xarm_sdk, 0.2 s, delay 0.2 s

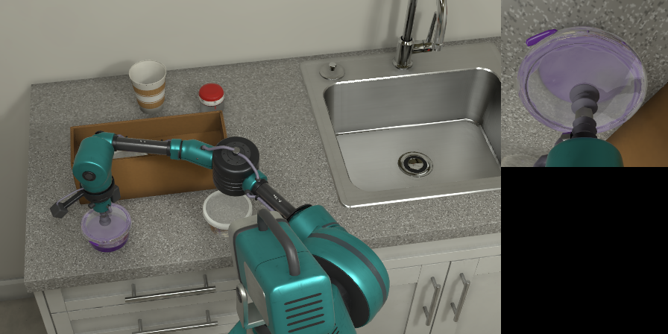R 576 -91 48, 0 -1 -100, 100 -6 0, 0. Camera -336 626 1427, 40 -55 -73, -81 -59 0
arm.set_servo_cartesian([575.9, -90.8, 48.2, 180.0, 0.4, 86.5])
arm.set_gripper_position(0)

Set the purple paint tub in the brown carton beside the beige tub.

arm.set_servo_cartesian([576.5, -91.8, 121.2, 179.6, 0.4, 85.8])
